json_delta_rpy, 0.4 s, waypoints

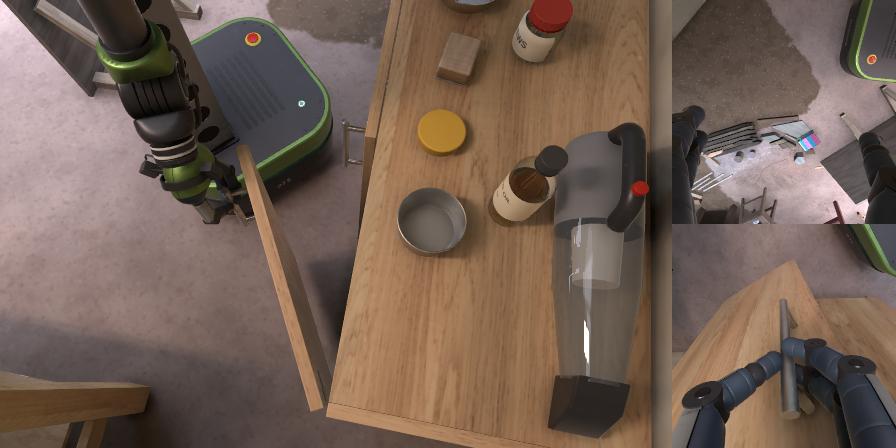R -168 -484 714, 21 -17 -96, 65 76 1, 0, tips 0 -9 143, 12 7 146, -12 4 145. L 599 220 945, 0 0 -100, -100 0 0, 126, tips 0 75 145, 12 -74 147, -12 -74 147. Camera -167 -829 1460, 16 27 -95, 83 -56 -2

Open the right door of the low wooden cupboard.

{"right": {"position": {"x": -47.8, "y": 5.8, "z": 1.6}, "rotation": {"roll": -0.6, "pitch": 0.0, "yaw": 0.1}, "thumb": {"thumb_x": 0.0, "thumb_y": 26.3, "thumb_z": -16.0}, "index": {"index_x": 0.0, "index_y": -23.4, "index_z": -12.9}, "middle": {"middle_x": 0.0, "middle_y": -19.9, "middle_z": -11.6}}, "left": {"position": {"x": -0.2, "y": 0.0, "z": 0.1}}}
